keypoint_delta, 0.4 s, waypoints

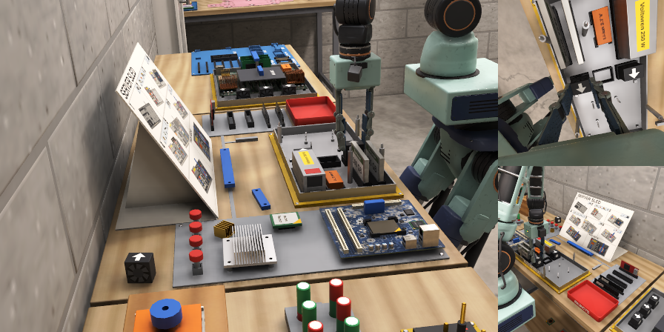R 202 455 1165, 0 100 -1, -100 0 -10, 38. Base. Camera 511, -2 40 92, 100 6 0

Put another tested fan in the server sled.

R500509500490501499510501501 B500500500
